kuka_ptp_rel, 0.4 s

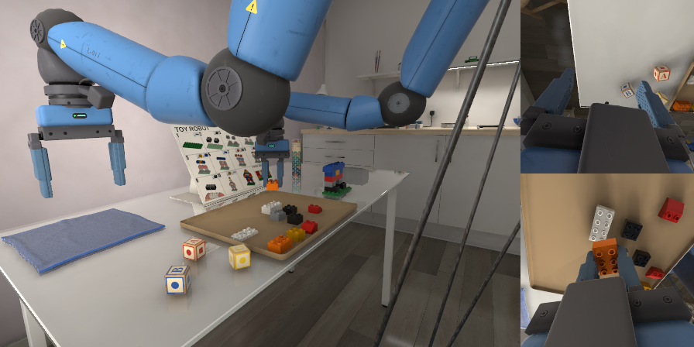R joints -15 17 83 0 -100 68, 528 -98 99, 0 0 -100, -80 -59 0, 30. L joints 20 19 96 0 -115 -20, 509 373 183, 0 0 -100, 0 -100 0, 94. Torso joints 714. Base. Camera -17 484 276, 70 -69 -19, -70 -71 -3

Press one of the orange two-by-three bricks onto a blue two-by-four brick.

R: PTP_REL {A1 11.61, A2 -1.47, A3 5.19, A4 0.32, A5 -3.62, A6 -25.08}
R: GRIP(1.3)
